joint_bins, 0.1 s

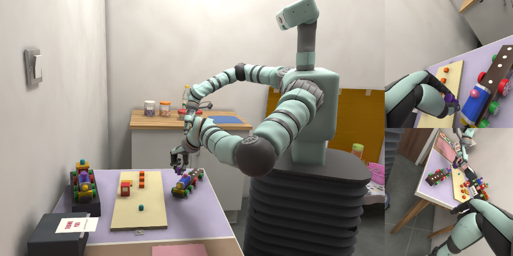R joints 83 62 -90 96 132 -47 -38, 489 -142 113, 0 -2 -100, 11 99 -2, 61, tips 13 -11 103, 13 89 104, 6 36 62. L joints 29 71 -39 130 61 -70 64, 419 232 88, 1 0 -100, -93 36 -1, 2, tips 13 -29 105, 13 -50 105, 6 -37 54. Torso joints 261. Base. Camera 145 1145 517, 24 -93 -27, -96 -26 5

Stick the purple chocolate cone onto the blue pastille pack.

128 128 128 128 128 128 128 192 128 128 128 128 128 128 128 128 128 125 127 127 127 124 130 127 1 128 128 128 128 128 128 128 128 128 128 128 128 128
